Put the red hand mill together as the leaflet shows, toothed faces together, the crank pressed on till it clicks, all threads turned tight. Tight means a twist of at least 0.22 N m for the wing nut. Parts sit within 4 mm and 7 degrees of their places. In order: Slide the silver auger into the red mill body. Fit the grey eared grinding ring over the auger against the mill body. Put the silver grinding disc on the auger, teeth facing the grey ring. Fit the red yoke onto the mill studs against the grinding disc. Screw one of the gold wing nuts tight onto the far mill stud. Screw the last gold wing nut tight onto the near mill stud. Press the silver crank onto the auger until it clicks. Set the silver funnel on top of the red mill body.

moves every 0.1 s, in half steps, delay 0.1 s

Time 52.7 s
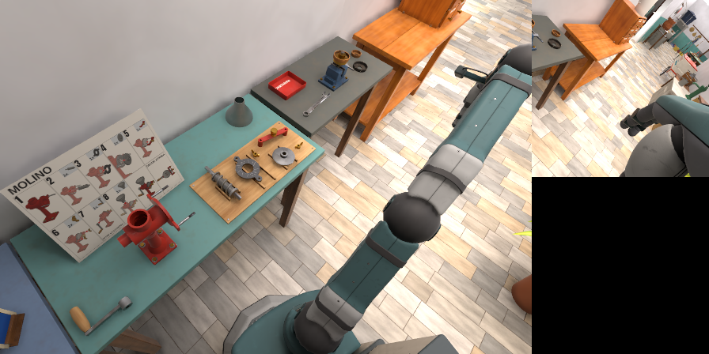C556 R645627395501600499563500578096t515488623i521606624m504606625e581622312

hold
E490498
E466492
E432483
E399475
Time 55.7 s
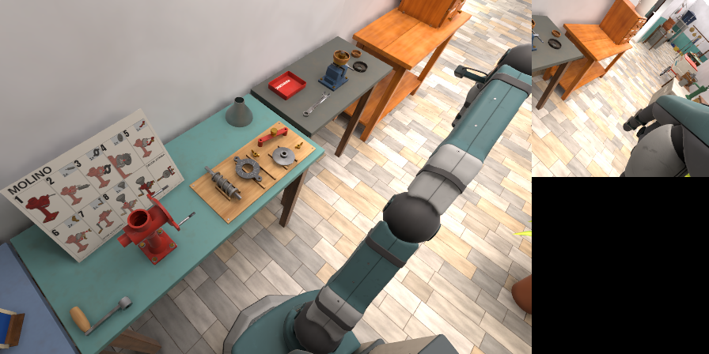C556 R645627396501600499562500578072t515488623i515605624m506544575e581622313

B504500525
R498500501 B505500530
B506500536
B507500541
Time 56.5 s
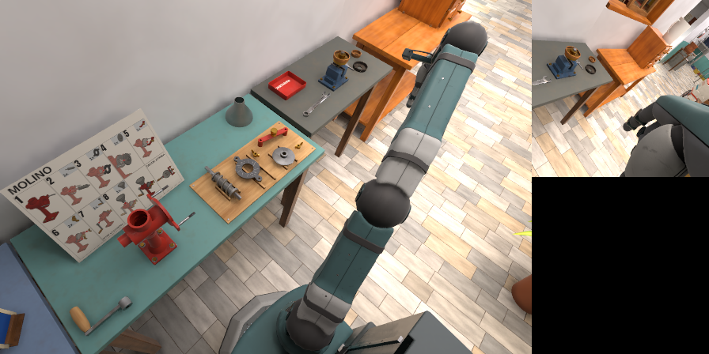C556 R610627416501600500544500590072t515488623i515605624m506544574e564622322

B511501565
B512501569
B512501572
B512501576
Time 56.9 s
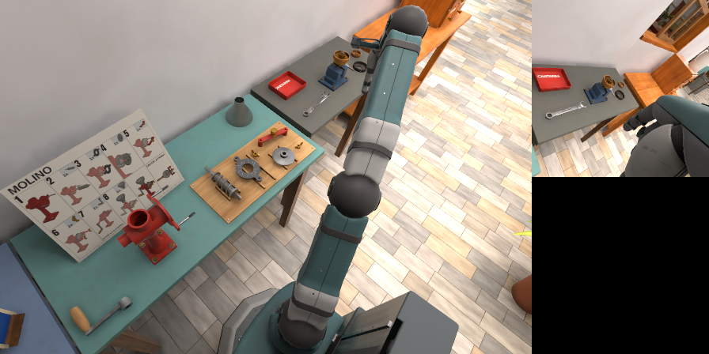C556 R575627427501600500526500597072t515488623i515605624m506544574e549622326

B513501579
R498498500 B514501581
B514501584
R498500500 B514501585
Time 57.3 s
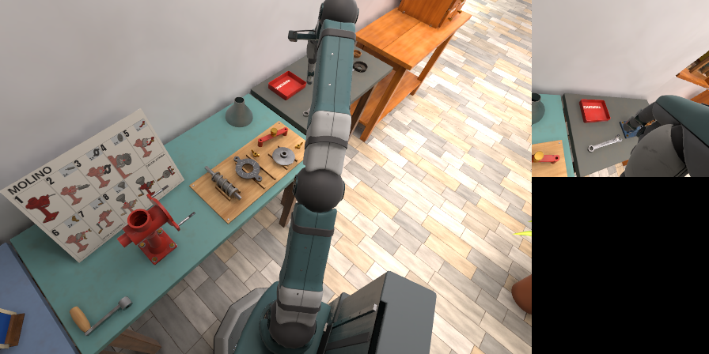C556 R538627432501600500505500600072t515488623i515605624m506544574e535622327

B514501587
B514501588
B514501588
B515501588
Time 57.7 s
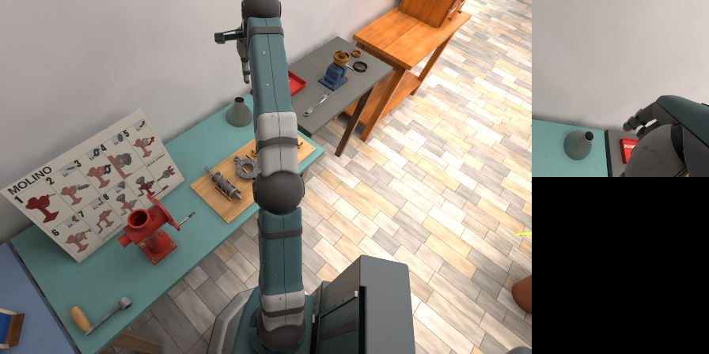C556 R486627425501600500477500597072t515488623i515605624m506544574e510622323

B515502589
B514502588
B514502586
B514501583
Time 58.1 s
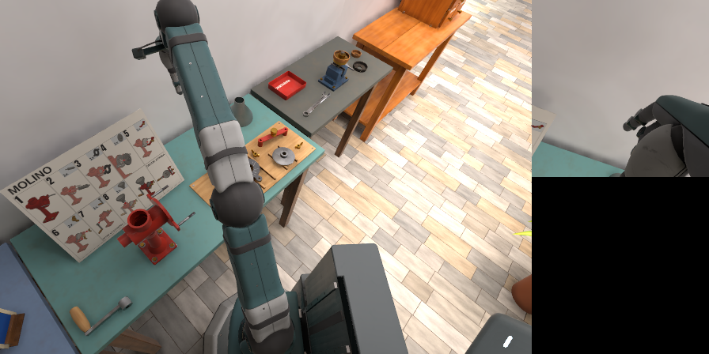C556 R447627409501600500455500589072t515488623i515605624m506544574e496622316

B514501581
B513501579
B513501578
B512501575
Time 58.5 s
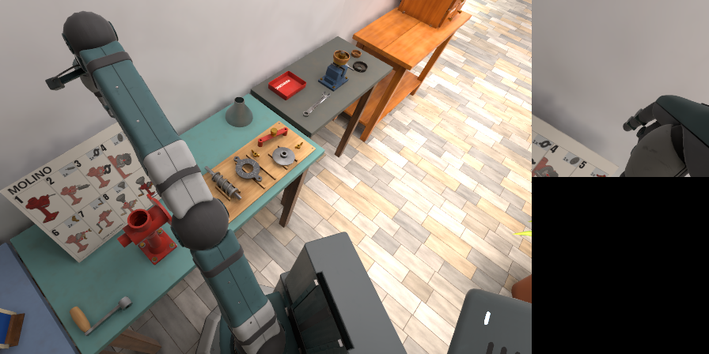C556 R407627379501600500433500574072t515488623i515605624m506544574e478622302

B511501571
B511501566
B510501562
R500500500 B510501558
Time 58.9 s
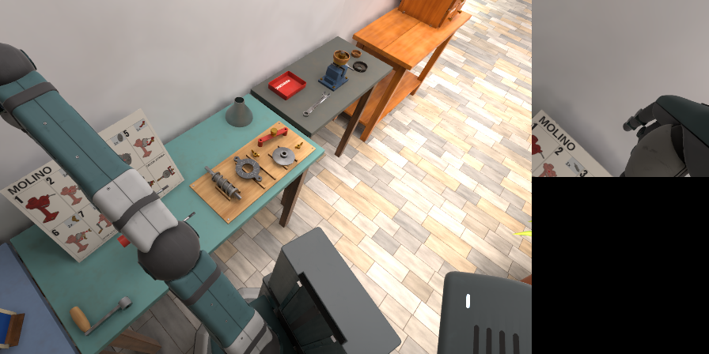C556 R386627354501600501421500561072t515488623i515605624m506544574e470622292

B509501553
B508501547
B506501542
B506501537
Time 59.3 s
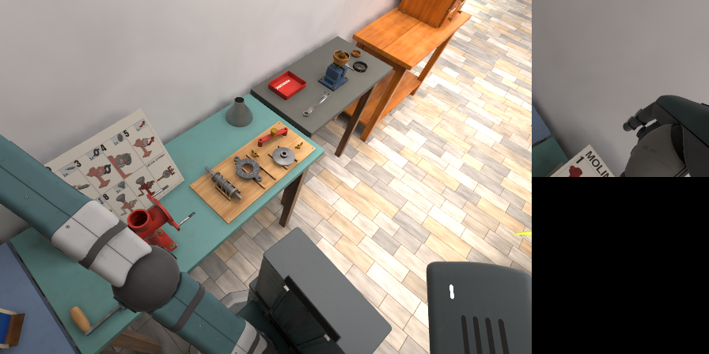C556 R371627329501600501412500548072t515488623i515605624m506544574e464622281

B505501532
R500500500 B504501525
B503501520
B502501514
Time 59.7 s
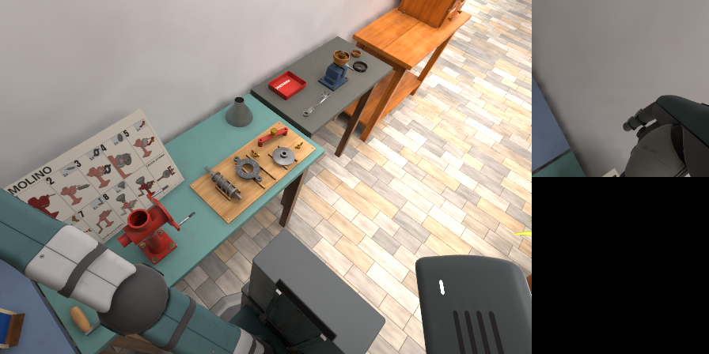C556 R364627313500600501408500539072t515488623i515605624m506544574e461622274

R500500500 B501501508
hold
hold
hold
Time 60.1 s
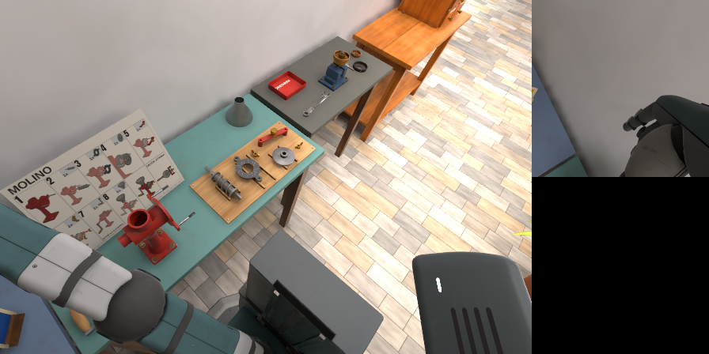C556 R362627308500600501407500537072t515488623i515605624m506544574e461622272

B500500500
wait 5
B496500500
B490500500
B483500500
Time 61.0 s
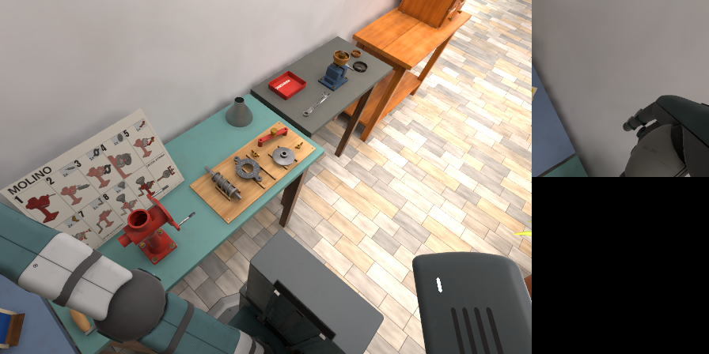C556 R363627309501600501407500537072t515488623i515605624m506544574e461622273

B477500502
B471500503
B465500503
B459500502
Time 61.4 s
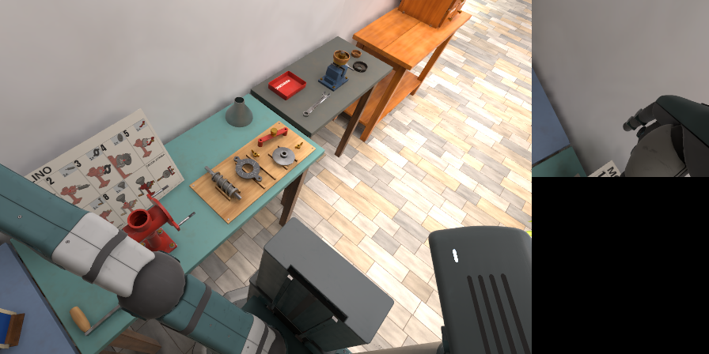C556 R372627320501600501407500537072t515488623i515605624m506544574e470622283

B454499502
B449499501
B445499500
B440500498
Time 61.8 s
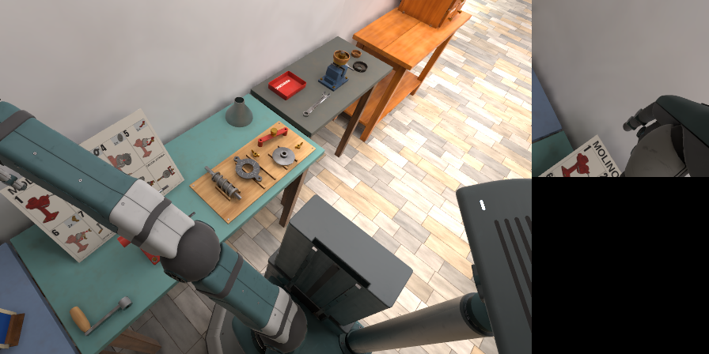C556 R384627333501600501407500537072t515488623i515605624m506544574e480622294

B436500498
B433500497
B430500498
B428500497
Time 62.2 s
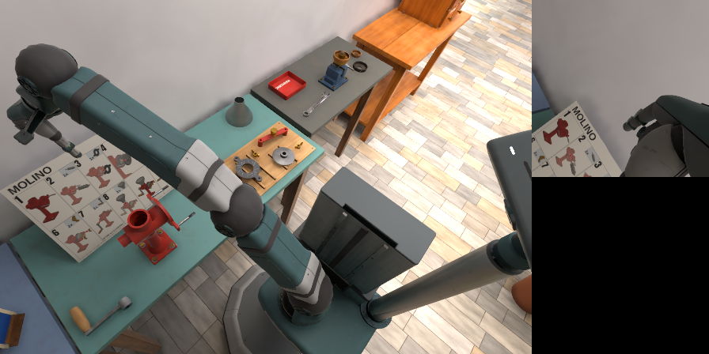C556 R403627354500600501408500538072t515488623i515605624m506544574e498622313

B427500497
B425500497
B424500497
B424500497
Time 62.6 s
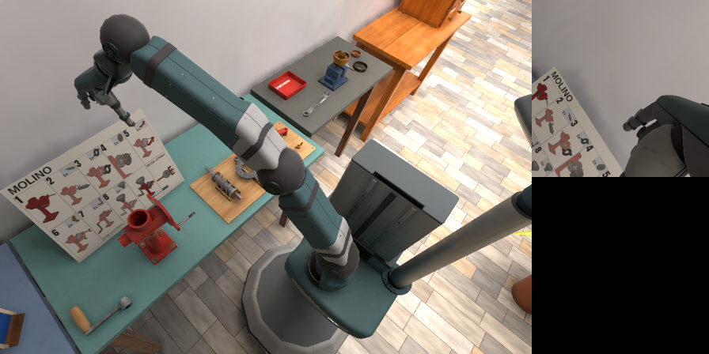C556 R428627381500600501408500539072t515488623i515605624m506544574e525622342

B425500496
B425500496
B426500497
B429500497
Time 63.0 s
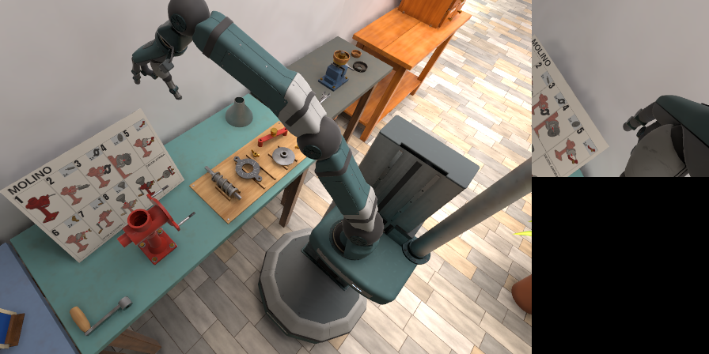C556 R447627402500600501408500540072t515488623i515605624m506544574e542622360

B432500497
B435500497
B439500497
B442500497
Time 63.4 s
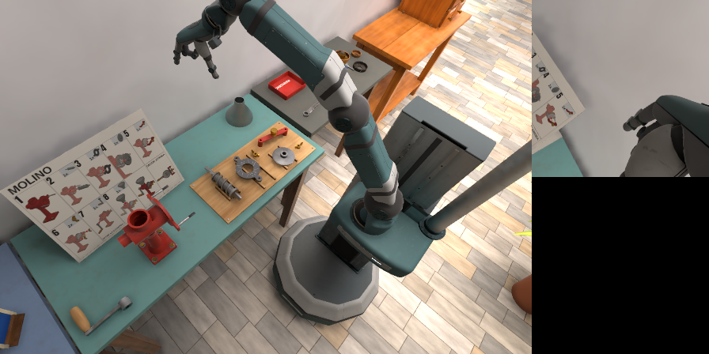C556 R468627423500600501408500540072t515488623i515605624m506544574e562622381

R500500500 B447500498
B452500498
B457500498
B463500498
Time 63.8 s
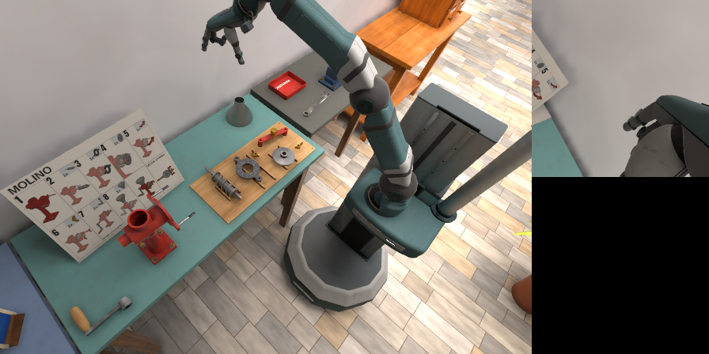C556 R485627442500600501409500541072t515488623i515605624m506544574e581621401

B468500499
B475500499
B480500499
B487500499
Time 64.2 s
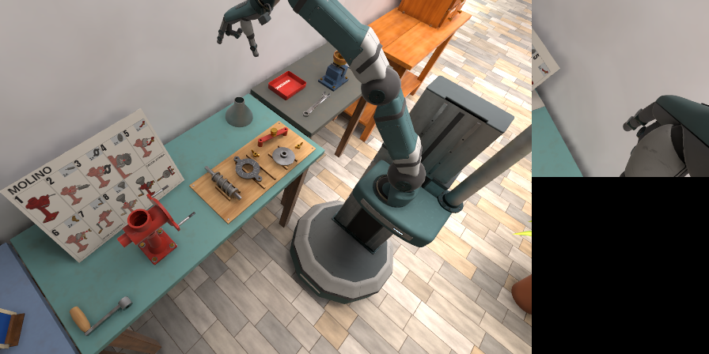C556 R493627450500600501409500541072t515488623i515605624m506544574e589621409

B493500500
hold
hold
hold
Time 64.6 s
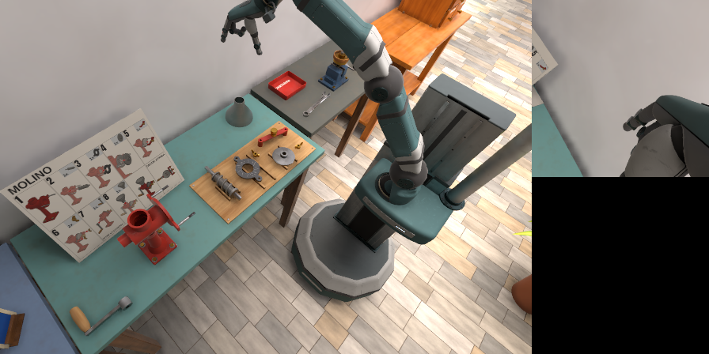C556 R494627451500600501409500541072t515488623i515605624m506544574e591621410

hold
hold
hold
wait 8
R497524482506490501500t500509502i500485502
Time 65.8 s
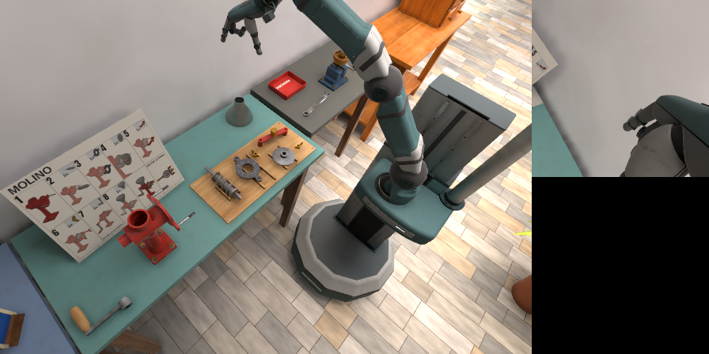C556 R494627451500600501409500541072t515488623i515605624m506544574e591622410

R493552463513478502500t500512502i500483502
R494574444519468503500t500513501i500485501
R490590437521464502500t500511500i500489500
R487600431523462502500t500509500i500496500
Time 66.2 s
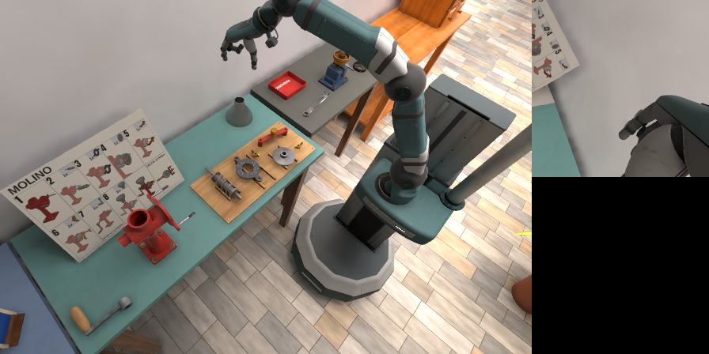C556 R493639444498599511403496525051t515500625i515589626m506544574e600614404

R489604427525460504500t500510500i500496500
R488604425527458505500t500499500i500499500
R488604425527458505500t500508500i500489499m500500498
R488606423527460505500t500502500i500497500m500499500
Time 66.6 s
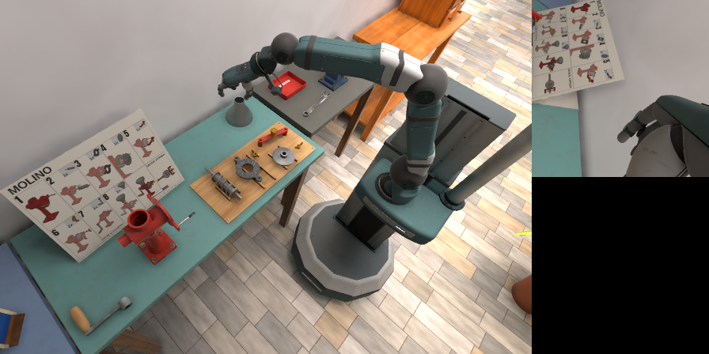C556 R490663428488595530401491490041t515508625i515582626m506544574e610609396

R488606423527460505500t500502500
R490606425528462507500t500501499m500500501
R490606425528462507500
R489604427528464509500
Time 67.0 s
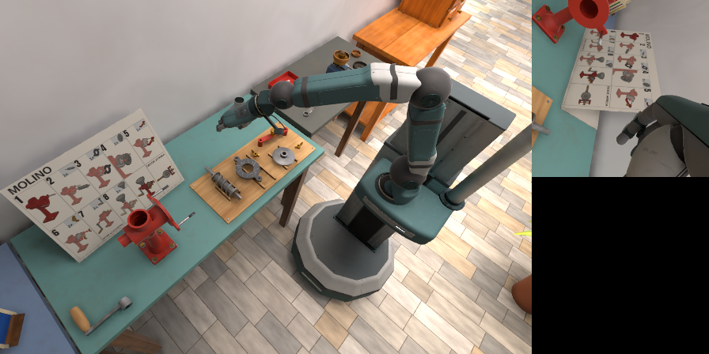C556 R487685413473586544408492461036t515512624i515581626m506543574e608610393

R489602429526464509500t500501500
R492594432526468509500
R493586438524472508500
R492576447519476507500
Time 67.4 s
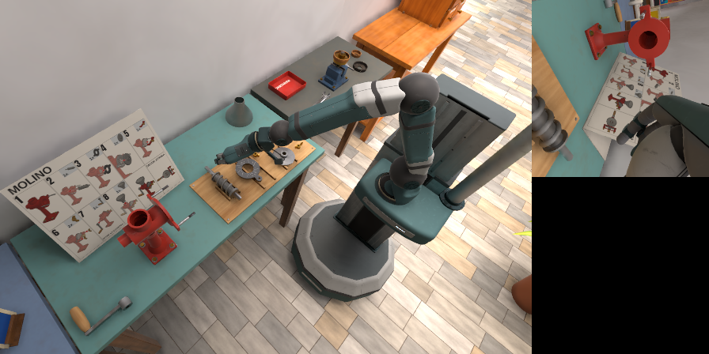C556 R485703402459576550419495441035t515512624i515581626m506544574e603612391

R494566454518480507500
R495554462516482507500
R499542470511486506500
R498522480
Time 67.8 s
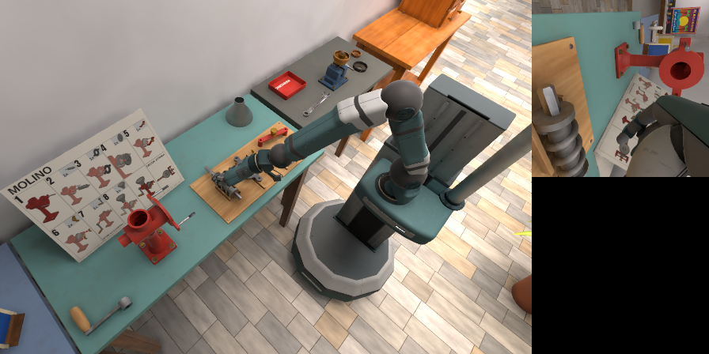C556 R483715393448567552429499430035t515512624i515581626m506544574e594616389

R501508492502498500500
R500500498
R500500500500500500500
hold
R500502500
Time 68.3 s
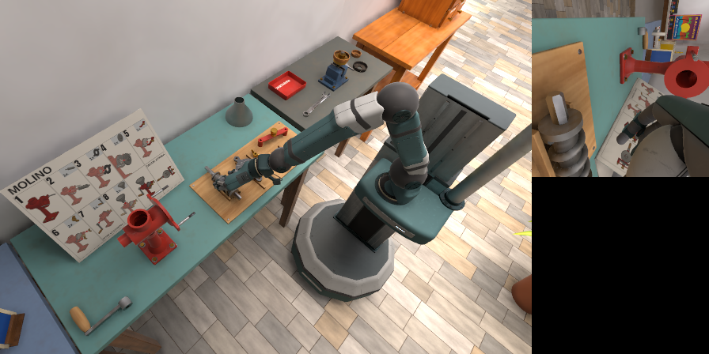C556 R483717392446566552430500428035t515512624i515581626m506544574e592617388

R507518503
R511536506
R511546506
R507546505
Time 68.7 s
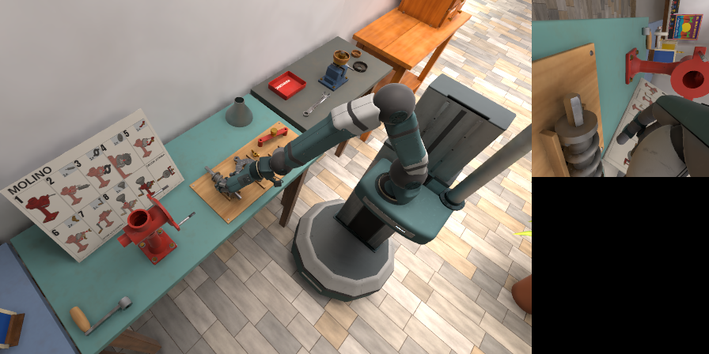C556 R485722392446566553430500428035t515512624i515581626m506544574e590618388

R504538501500500500500
R502528502t500505500i500495500
R500516500
R500508500i500495500
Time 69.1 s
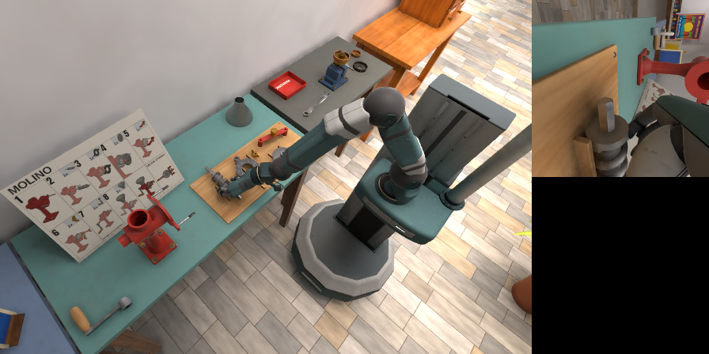C556 R486730393446566553430500429032t515514624i515579626m506544574e586622388

Rt500504500i500494500
Rt500504500
R500502500500500500500t500499500i500494500
Ri500496500
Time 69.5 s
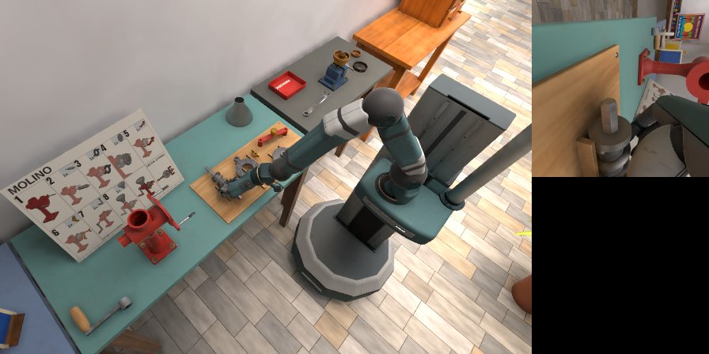C556 R485730393446566553430500429027t515517624i515574626m506544574e585622388

Rt501515497i502484496m500500498
Rt503531492i504469490m500500497
Rt505542485i507459482m500500497
Rt505539486m500500497
Rt505540485i508458481m500500497
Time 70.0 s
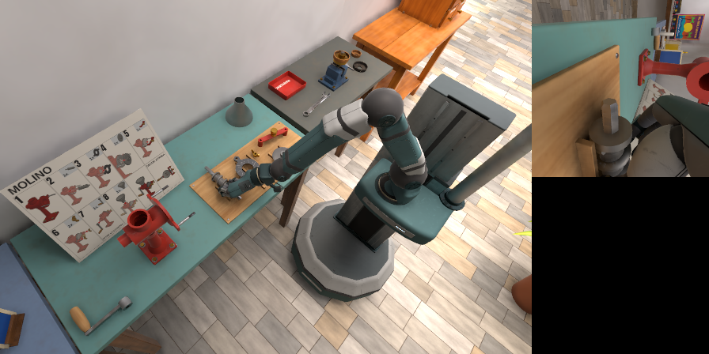C556 R485730392446566553430500428021t514522624i514572625m506544570e585622388

Rm500500497
R500498502m500500497
R500486502m500500497
R500468502
R500440500506496501500m500500497
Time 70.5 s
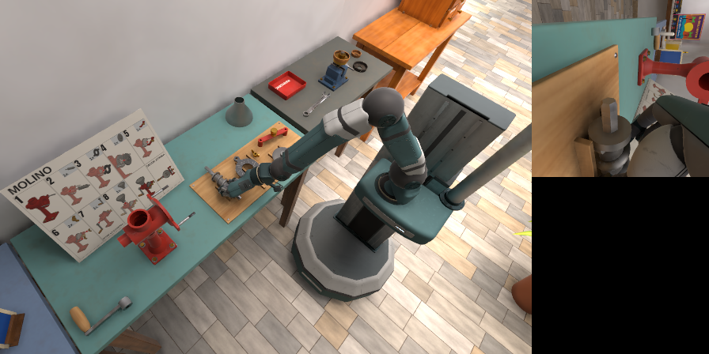C556 R485729393447566553430500429021t516522624i515572625m506544567e586622388

R499422496514490501500
R498424488532476498500
R495438485550464497500t502540484m500501498
R495456483560456497500
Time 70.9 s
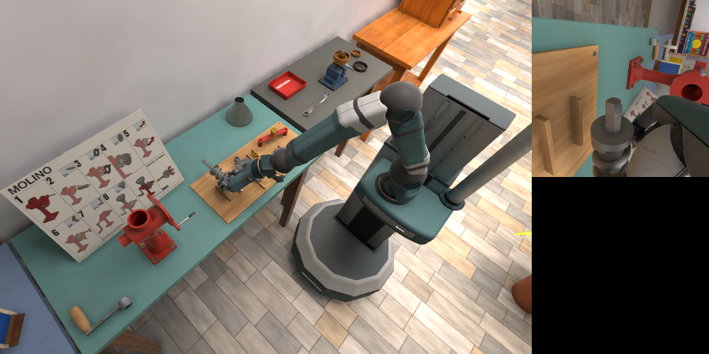C556 R485713391438555557443518420021t517522624i515572625m506544564e595615387

R492468481563452499500
R493474483565452498500
R493476483565450498500
R495476485565450498500
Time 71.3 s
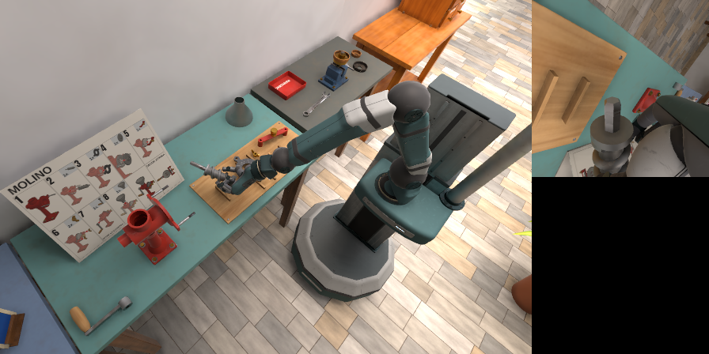C556 R483708387422533553468552421021t517522624i515572625m506545563e597614386

R493474485565450498500
R494472487565450498500
R492472487563452499500
R487474484559452501500t501539484
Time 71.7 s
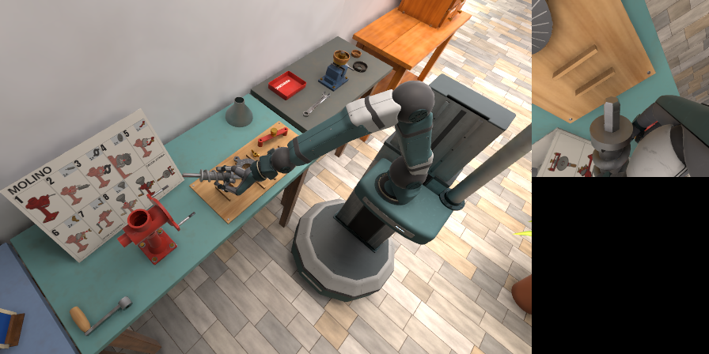C556 R480701383405512528496587451021t517522624i515572625m506545563e599613385

R482476479553456501500
R470480469543462500500
R460482459533468500500
R458490457518478501500
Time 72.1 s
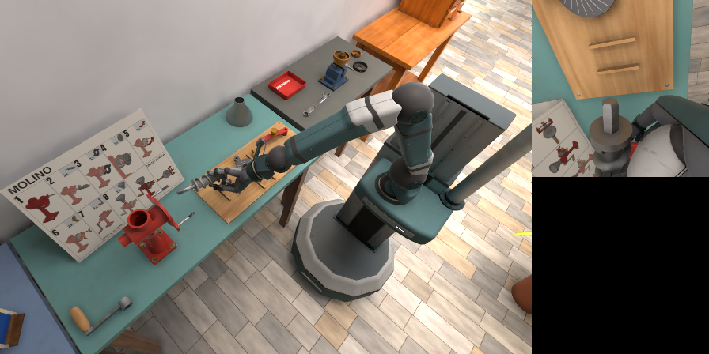C556 R474697375400507503506598481021t515522624i515572625m506545563e597615384

R465494462509488503500
R480496477
hold
hold
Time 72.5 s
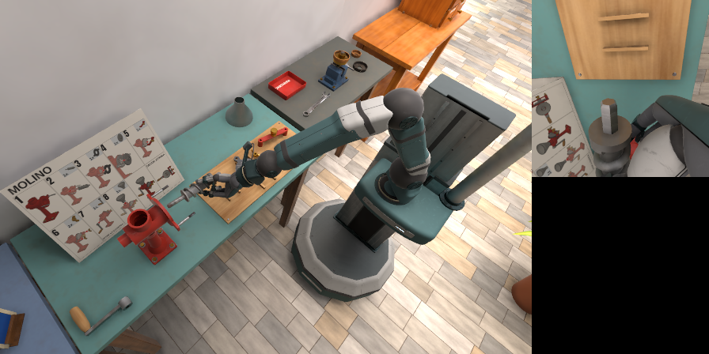C556 R469697370400506498506599485021t514522624i515572625m506545563e593617382

R502498500500500500500
hold
R497498496
R485496484498498502500
R472496469498496502500
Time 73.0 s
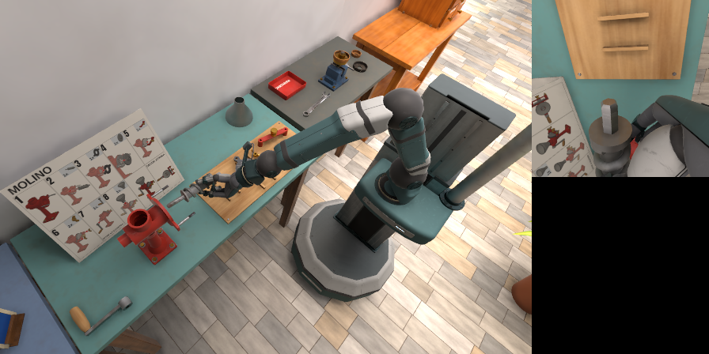C556 R469697370400506497506599485021t514522624i515572625m506545563e593617382

R462496460500494500500
R460496460502494498500
R463496466501496496500
R472496470501496496500
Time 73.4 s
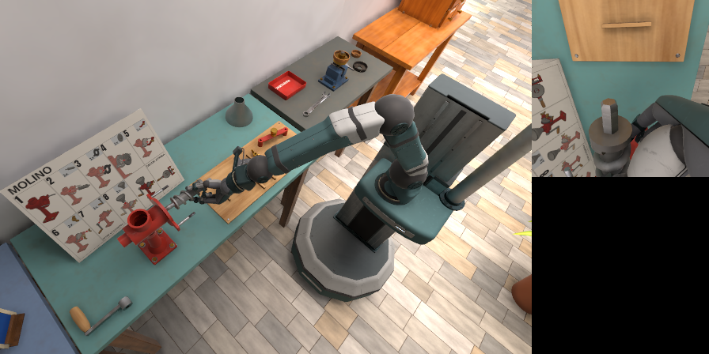C556 R460696362400507494508599486021t514523624i515572625m506545563e586622379

R485494482
hold
hold
hold
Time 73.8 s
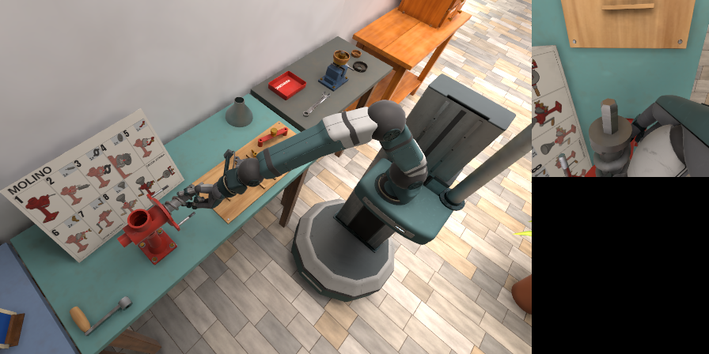C556 R457696359401509492510599486021t514523624i515572625m506545563e584623378

hold
hold
hold
R502496500
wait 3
R500498498498500502500
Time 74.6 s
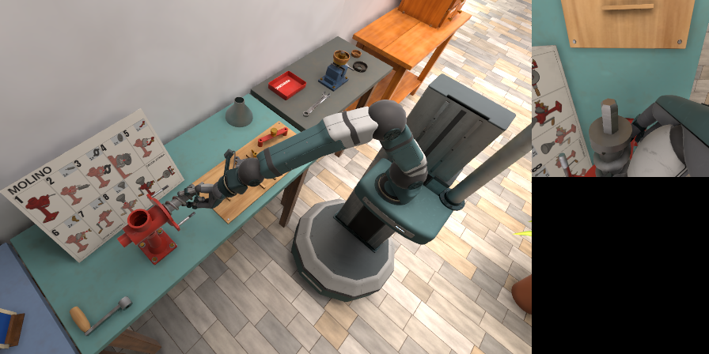C556 R457696359401509492510599486021t514523624i515572625m506545563e585623378

R495498495
R490498490500498500500
R485496486
R490498490
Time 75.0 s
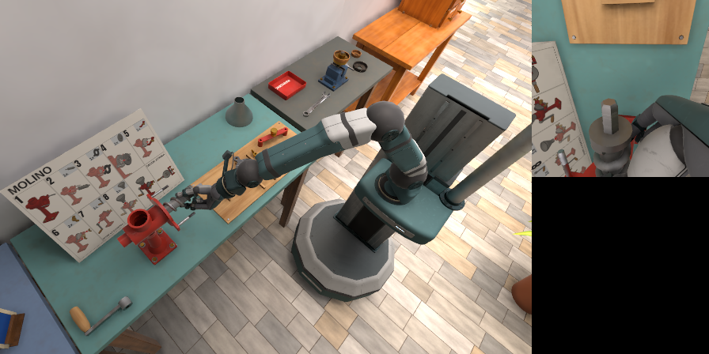C556 R455696357401508492509599486021t514523624i515572625m506545563e583625377

hold
hold
R502496500
R500496498
R490496488502498498500
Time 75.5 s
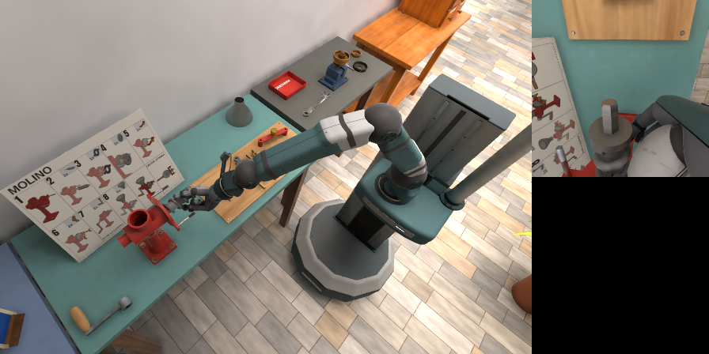C556 R455696356401508491509599486021t514523624i515572625m506545563e583625377

R480496477501496496500
R475496476501496496500
R480498479502496498500t504530490i505467488
R489498486t501511498i501488498
